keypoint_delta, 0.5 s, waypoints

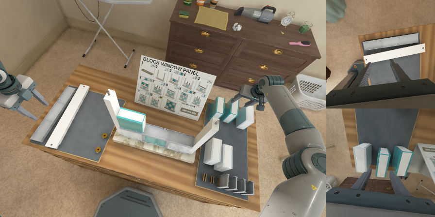R 504 712 454, 8 97 24, -95 0 32, 66. L -492 669 331, 0 100 0, 25 0 97, 67. Base. Camera 878, 9 87 48, 100 -10 0

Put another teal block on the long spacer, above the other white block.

R496564501500500502499500501 L500500500
